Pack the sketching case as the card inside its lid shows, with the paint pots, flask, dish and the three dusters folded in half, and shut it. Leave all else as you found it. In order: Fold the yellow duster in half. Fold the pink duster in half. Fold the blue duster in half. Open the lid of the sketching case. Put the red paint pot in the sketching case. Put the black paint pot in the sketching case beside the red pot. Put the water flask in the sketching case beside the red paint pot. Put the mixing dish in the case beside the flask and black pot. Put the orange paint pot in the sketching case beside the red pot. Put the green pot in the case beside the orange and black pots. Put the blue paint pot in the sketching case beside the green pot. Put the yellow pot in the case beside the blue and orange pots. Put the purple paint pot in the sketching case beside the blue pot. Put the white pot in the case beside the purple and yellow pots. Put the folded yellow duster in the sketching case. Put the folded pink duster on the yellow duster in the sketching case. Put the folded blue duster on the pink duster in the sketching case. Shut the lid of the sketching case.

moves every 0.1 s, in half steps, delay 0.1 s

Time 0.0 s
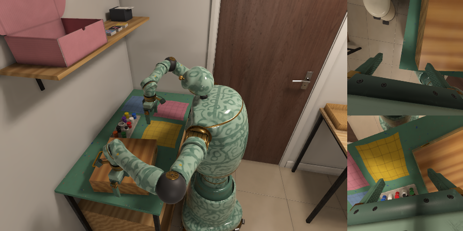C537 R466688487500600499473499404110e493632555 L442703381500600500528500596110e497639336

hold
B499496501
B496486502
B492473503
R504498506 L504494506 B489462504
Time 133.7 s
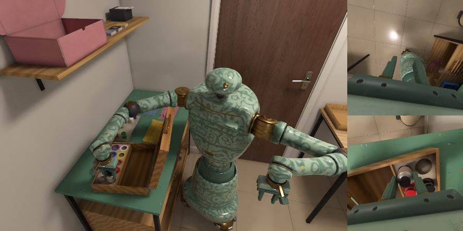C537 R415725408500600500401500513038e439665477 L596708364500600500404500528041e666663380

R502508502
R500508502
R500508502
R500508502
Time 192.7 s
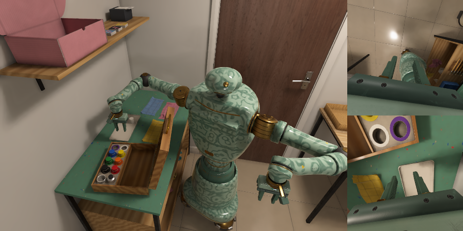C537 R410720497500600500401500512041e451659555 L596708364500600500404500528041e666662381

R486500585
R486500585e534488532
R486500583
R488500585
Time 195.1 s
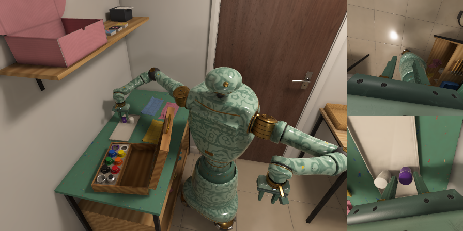C537 R401738548500600500401500513041e465656569 L596708364500600500404500528041e666662381

hold
hold
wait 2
R502480500e508498505
R500460500e515494509
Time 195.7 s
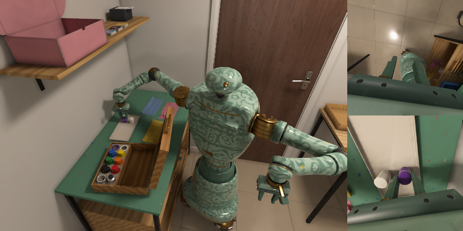C537 R401737548501600500401500512031e465656569 L596708364500600500404500528041e666662381

R500438500e517486509
R500426496498500500500
R501430490
R500442478500500500500
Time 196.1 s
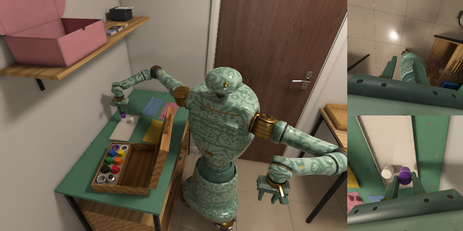C537 R401724548500600500401500512031e468653571 L596708364500600500404500528041e666662380

R503466456
R503484434
R502496422
R504500419e475514484
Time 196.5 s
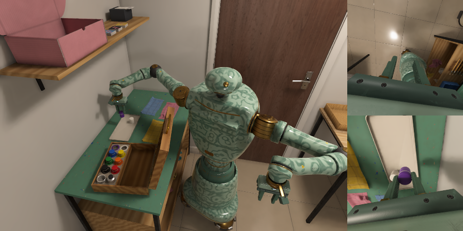C537 R402717537500600500401500512031e467650569 L596708364500600500404500528041e666662380

R504500419e473518482
R502498420e466520476
R502500418
R504500419
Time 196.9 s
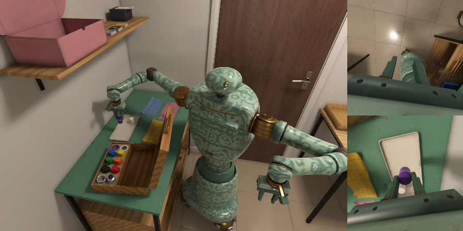C537 R403717519500600500401500512031e461654565 L596708364500600500404500528041e666662381

R504500419
R504500419
R504500417
R504498419
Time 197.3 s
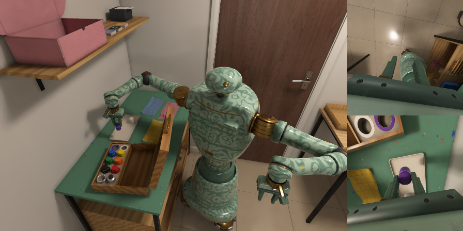C537 R404717502500600500401500512031e453658557 L596708364500600500404500528041e666662381

R504498419
R504500419
R504500419500500502500
R504500421
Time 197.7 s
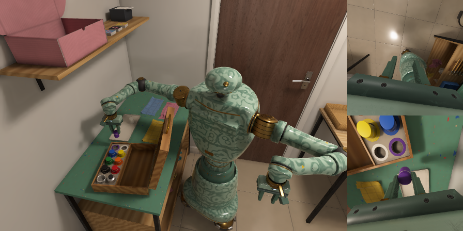C537 R405717484500600500401500512031e445664547 L596708364500600500404500528041e666662381

R503508430
R502520444
R502528468
R501530490
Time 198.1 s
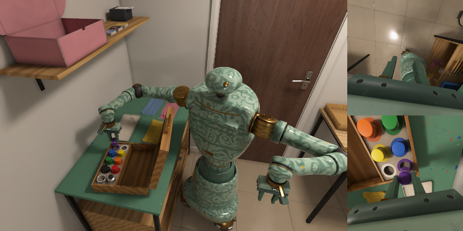C537 R406720470500600500401500512031e439669535 L596708364500600500404500528041e666662381

R500520502
R500506502
hold
hold
R500500502
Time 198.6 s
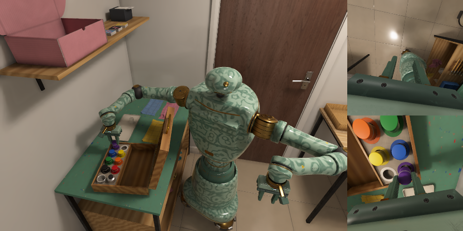C537 R406724469500600500401500512031e439670534 L596708364500600500404500528041e666662381

R496504502500498500500
R496506502
R498508500
R500508500
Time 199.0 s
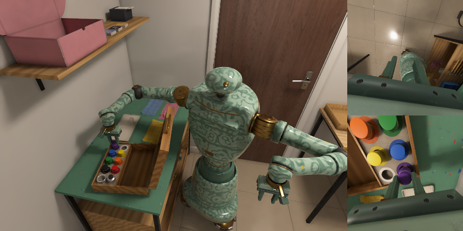C537 R405725470500600500401500512031e439671534 L596708364500600500404500528041e666662381

R500508500
R500508500
R500508502
R502508502
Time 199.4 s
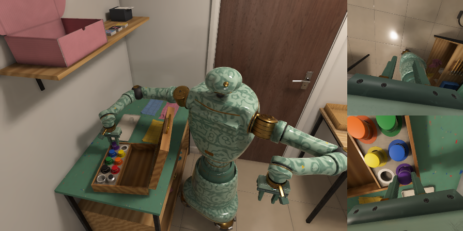C537 R405727470500600500401500512031e439671534 L596708364500600500404500528041e666662381

R502508500
R500506500
R500506500
R502508502
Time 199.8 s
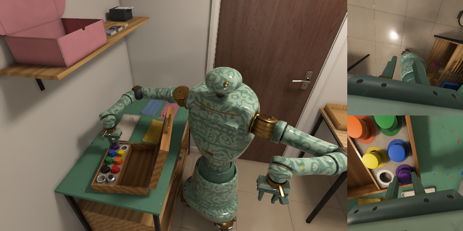C537 R405729470500600500401500512031e439672534 L596708364500600500404500528041e666662381

R502508502
R500498500
hold
hold
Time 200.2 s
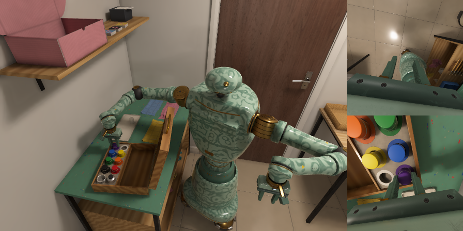C537 R405729469500600500401500512031e439672534 L596708364500600500404500528041e666662381

hold
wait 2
R502500502500500500510
hold
hold
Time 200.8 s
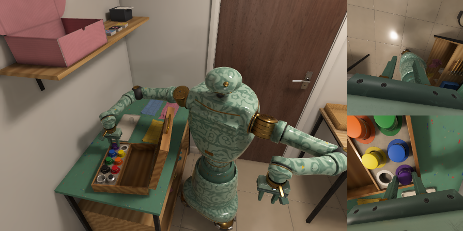C537 R405729470500600500401500512041e439672534 L596708364500600500404500528041e666662381

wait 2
R500496500
R500492500
R500476500
R500462502
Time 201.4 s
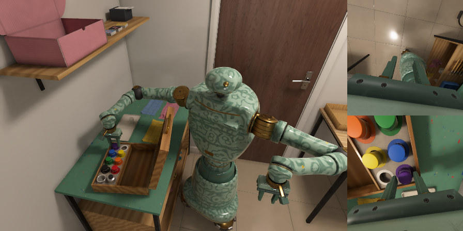C537 R405729470500600500401500512041e439672534 L596708364500600500404500528041e666662381

R503458520
R507466544
R509480564
R511492577
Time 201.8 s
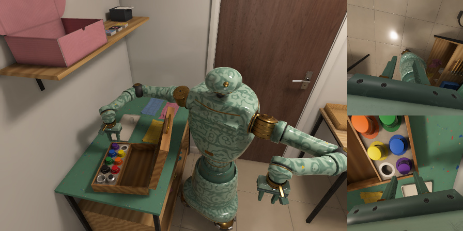C537 R405721474499600500401499512041e440668538 L596708364500600500404500528041e666662381

R514498585500502498500
R514500585
R514500585
R514500585
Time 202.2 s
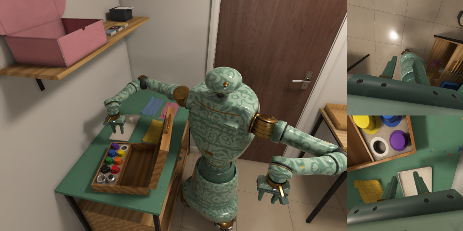C537 R408720492500600500401500512041e448660552 L596708364500600500404500528041e666662381

R514500585
R514502585e549472545
R514502585
R514500585
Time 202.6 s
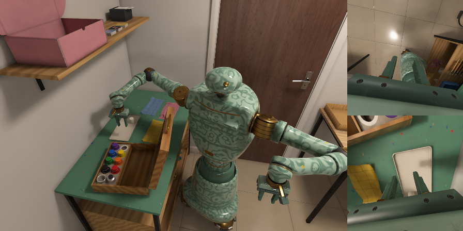C537 R411721510500600500401500512041e459652563 L596708364500600500404500528041e666662381

R514500583
R514500585500500498500
R512500585e546486527
R512502583e544492525
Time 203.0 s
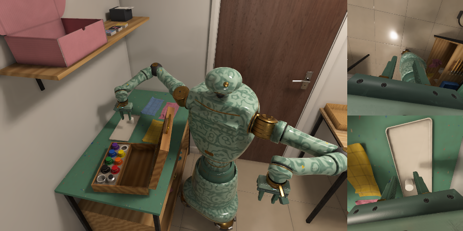C537 R413721528500600500401500512041e470647570 L596708364500600500404500528041e666662381

R511512571
R510524557
R506526534
R503520512
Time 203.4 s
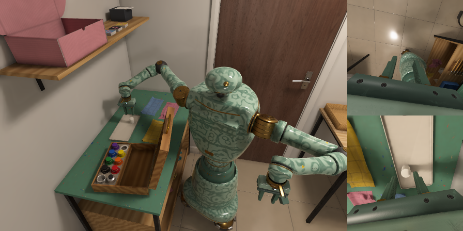C537 R416724544500600500401500512041e477646574 L596708364500600500404500528041e666662381

R500520502
R500526500
R500528502
R500528502
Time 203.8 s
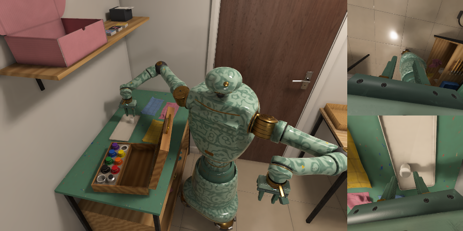C537 R416729546500600500401500512041e476647574 L596708364500600500404500528041e666662381

R502528502
R502528500
R500522502
R500516502e496512500
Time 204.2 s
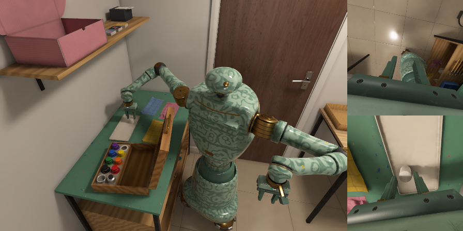C537 R416736546500600500401500512041e475649574 L596708364500600500404500528041e666662381

hold
hold
hold
R500500500500500500460
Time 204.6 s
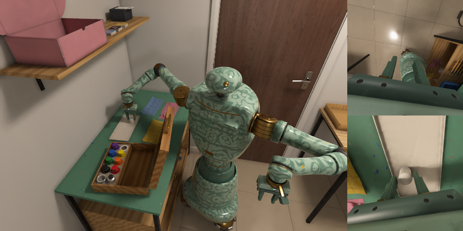C537 R416738546500600500401500512041e474650574 L596708364500600500404500528041e666662381

hold
hold
hold
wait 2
R500480500
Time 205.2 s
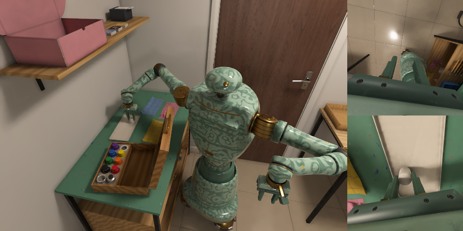C537 R416738546500600500401500512031e474650574 L596708364500600500404500528041e666662381

R500460500
R502440500
R502428498e520478505
R499428492500500500500
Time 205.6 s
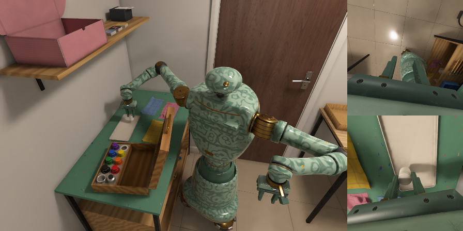C537 R416728546500600500401500512031e476647574 L596708364500600500404500528041e666662381

R501440480
R501464456500500500500
R501484434
R503496424
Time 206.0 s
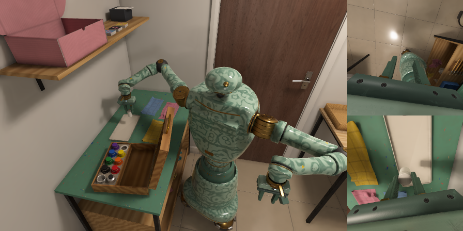C537 R416717539500600500401500512031e478643574 L596708364500600500404500528041e666662380

R502500422500500500500e465516484
R502500422e461520483
R502498420e458520479
R504500419
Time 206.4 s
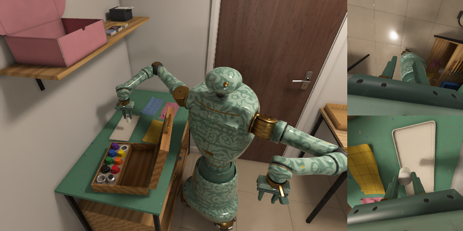C537 R417717522500600501401500512031e470646570 L596708364500600500404500528041e666662381

R504500417
R502500420
R502500422
R504500421
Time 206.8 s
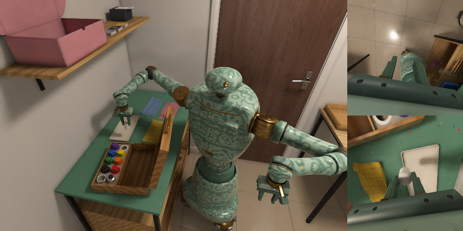C537 R418717504500600501401500512031e460651564 L596708364500600500404500528041e666662381

R504500421
R502500420
R502500420
R502500420500500502500
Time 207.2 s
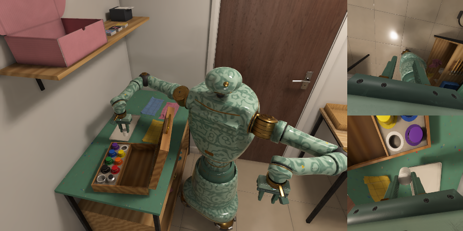C537 R419717487500600500401500512031e450658554 L596708364500600500404500528041e666662381

R504502421
R503510430
R502520444
R502528470
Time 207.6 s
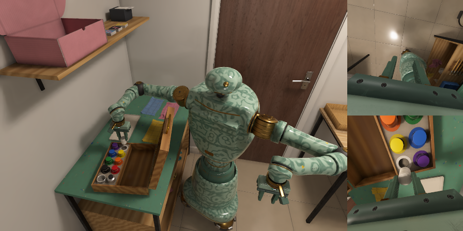C537 R419719471500600501401500512031e442668541 L596708364500600500404500528041e666662381

R501530490
R502518500
R500506502
R500500502
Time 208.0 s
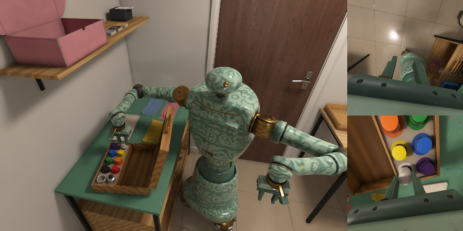C537 R419724468500600500401500512031e440671537 L596708364500600500404500528041e666662381

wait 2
R498500502
R496504502
R496506502
R500508502498498500500
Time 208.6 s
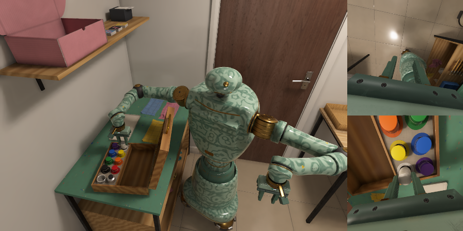C537 R419725468500600500401500512031e440671537 L596708364500600500404500528041e666662381

R500508502
R500508500500500500500
R500508500
R500508500
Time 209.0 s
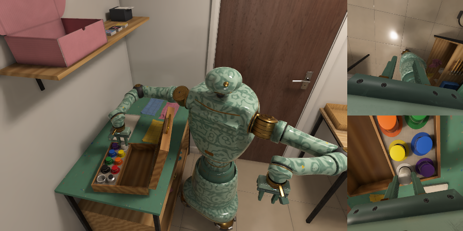C537 R419727468500600500401500512031e440671538 L596708364500600500404500528041e666662381

R500508502
R502508502
R500508502
R500508500
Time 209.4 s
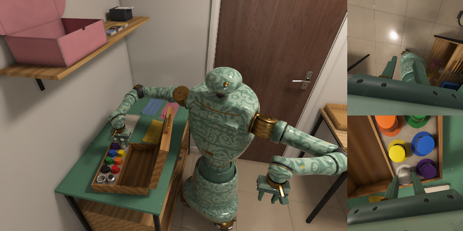C537 R419729468500600500401500512031e440672538 L596708364500600500404500528041e666662381

R500506500
R500498500
hold
hold
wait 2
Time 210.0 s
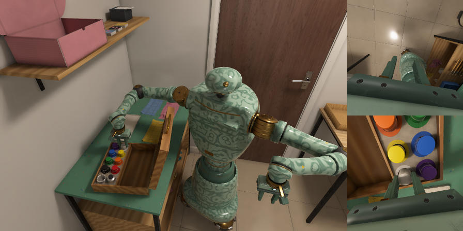C537 R419729468500600500401500512031e440672538 L596708364500600500404500528041e666662381

hold
R502500502500500500510
hold
hold
hold
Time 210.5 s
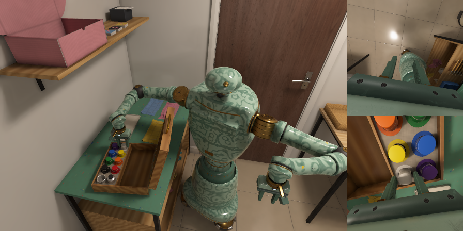C537 R419730468500600500401500512041e440672538 L596708364500600500404500528041e666662381

hold
R500496500
R500494500
R500484500
R500470500
R500458500
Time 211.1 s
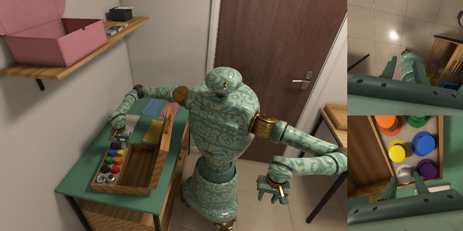C537 R419728468500600500401500512041e440672538 L596708364500600500404500528041e666662381

R500452500
R500458500
R502472500
R502486500
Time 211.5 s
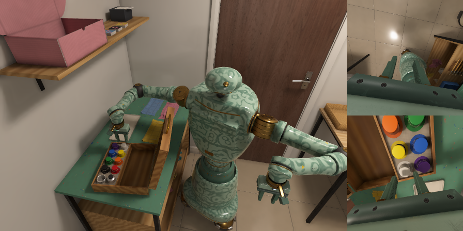C537 R419719468500600500401500512041e440670538 L596708364500600500404500528041e666662381

hold
hold
hold
hold
Re500486504
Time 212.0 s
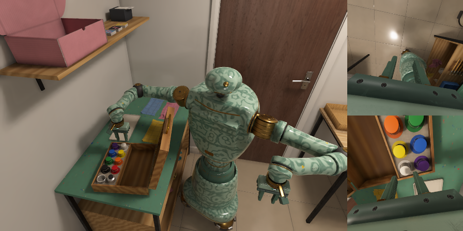C537 R419717468500600500401500512041e440670537 L596708364500600500404500528041e666662381

hold
Re500484504
R500500502
Re500484504
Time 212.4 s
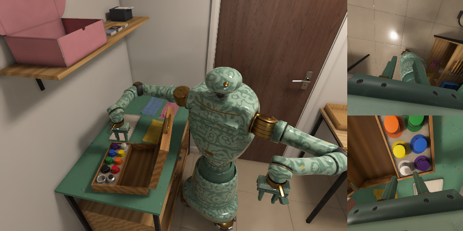C537 R419717468500600500401500512041e440667538 L596708364500600500404500528041e666662381

hold
Re498480502
hold
Re500488504
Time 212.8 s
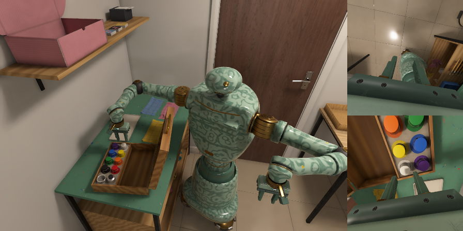C537 R419717468500600500401500512041e440664538 L596709364500600500404500528041e666662381

hold
hold
hold
B500500496
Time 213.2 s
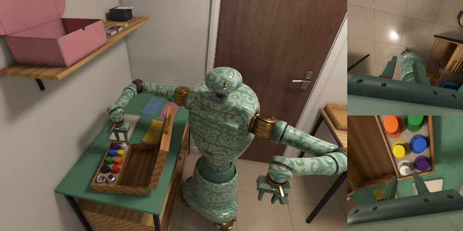C537 R419717468500600500401500512041e440662538 L596708364500600500404500528041e666662381

B498498483
B497497466
B496496450
B494494440
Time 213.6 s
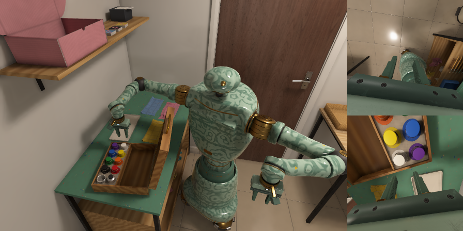C537 R418717481500600500402500519041e443662546 L587708364500600500406500535041e660662377

B494494437
B495495440
B495495447
B496496461
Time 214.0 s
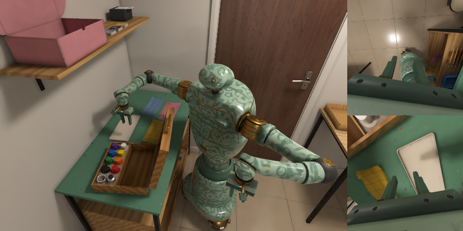C537 R418717513500600500407500536041e455662572 L564708367500600500414500551041e638662366

B498498479
hold
hold
hold
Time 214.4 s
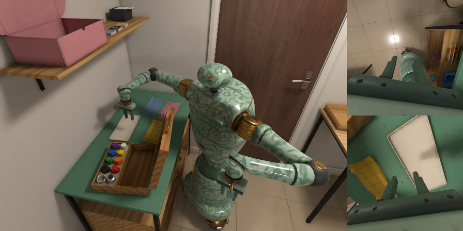C537 R420717522500600500409500541041e461662582 L557709369500600500417500556041e628662363

hold
R508502495500508500500
R517504489500518500500
R525506484500526500500
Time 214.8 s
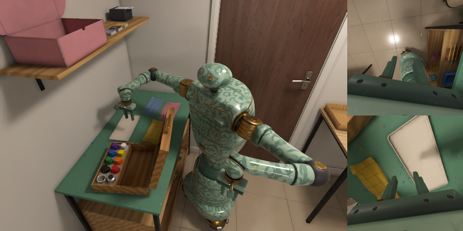C537 R421718522500600500411500545041e461662582 L557708369500600500417500556041e629662364

R531508482500534500497
R533510480500536500500
R533510480500536500500
R533508480500536500500
